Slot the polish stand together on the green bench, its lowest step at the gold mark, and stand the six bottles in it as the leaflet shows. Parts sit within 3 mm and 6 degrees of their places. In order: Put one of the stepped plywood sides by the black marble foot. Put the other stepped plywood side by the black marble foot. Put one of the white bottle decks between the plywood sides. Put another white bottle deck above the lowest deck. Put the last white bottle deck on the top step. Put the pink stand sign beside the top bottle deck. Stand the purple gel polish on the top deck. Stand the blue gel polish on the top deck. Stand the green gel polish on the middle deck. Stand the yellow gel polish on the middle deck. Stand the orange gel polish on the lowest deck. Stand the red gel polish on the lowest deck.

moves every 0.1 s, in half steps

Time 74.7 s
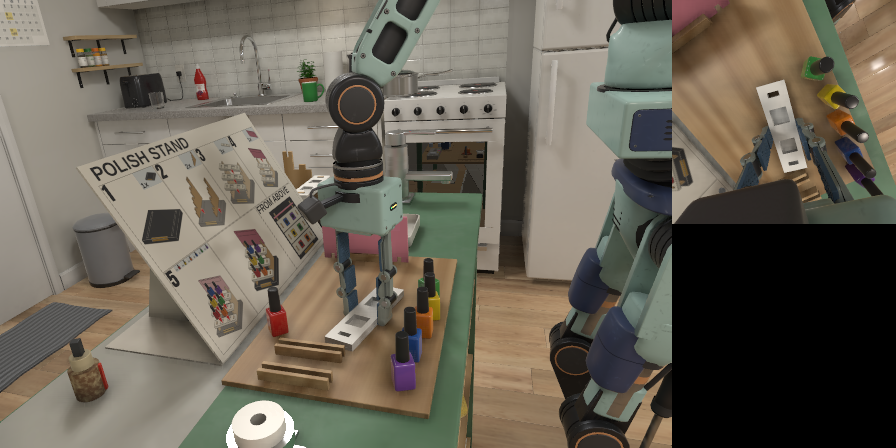C521 R502583396501600500585500447041e556444404

R500480500
R499458504
R495436519500498500500
R490426537500496500500
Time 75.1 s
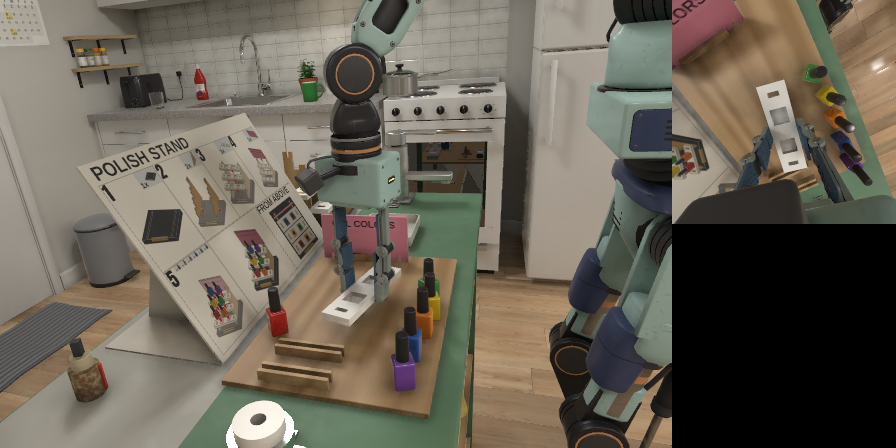C521 R501572399500600500585500447041e559438406

R485428558500494500500
R485434577500494498500
R485444589500494498500
R486454595500494500500
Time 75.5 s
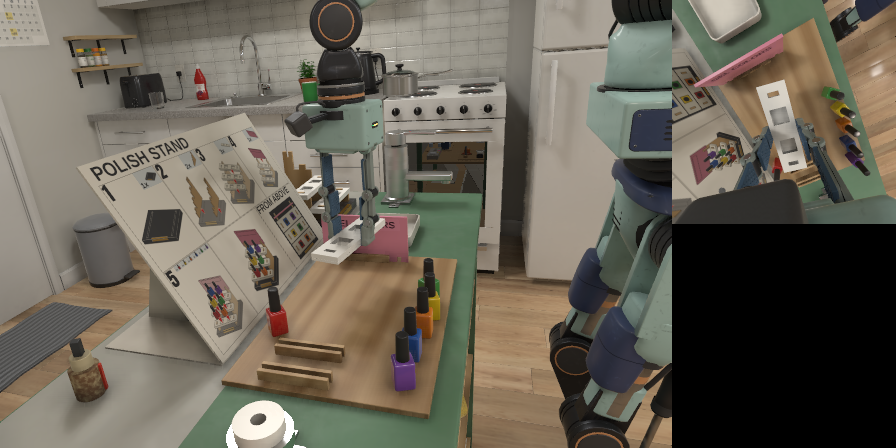C521 R498560413500600500587500451041e561429416

R490464598500496500500
R489468600500496498500
R491474600502496498500
R491476602502496500500
